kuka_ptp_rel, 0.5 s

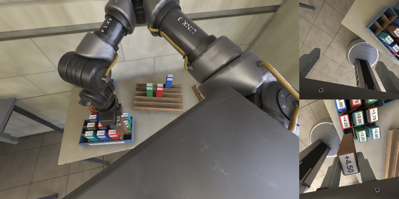R joints 106 0 -107 126 -67 4 154, 353 -29 1146, 0 -1 -100, 86 -50 1, 31. L joints 127 48 -122 126 -73 17 164, 431 332 1237, 0 0 -100, 0 -100 0, 110. Torso joints 937. Base. Head -35 57. Camera 108 -37 1619, 44 -31 -84, -57 -82 0

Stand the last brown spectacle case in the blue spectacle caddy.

R: PTP_REL {A1 -3.45, A2 -0.74, A3 -2.30, A4 -1.45, A5 0.13, A6 -3.62, A7 -0.63}
R: GRIP(25.5)
L: PTP_REL {A1 -0.09, A2 0.10, A3 -0.10, A4 -0.31, A5 -0.01, A6 -0.01, A7 -0.41}
